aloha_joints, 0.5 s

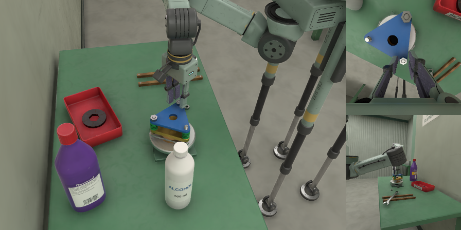R joints 44 106 -68 115 -65 102 50, 606 117 145, 0 0 -100, 44 -90 0, 27. Torso joints 511. Base. Camera 847 765 816, -22 -64 -73, -95 31 2
[0.768, 1.853, -1.190, 2.004, -1.143, 1.783, 0.878, 0.23, 0.511, 0.000, 0.000, 0.000]

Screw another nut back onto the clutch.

[0.763, 1.846, -1.185, 2.019, -1.146, 1.782, -0.184, 0.23, 0.512, 0.000, 0.000, 0.000]
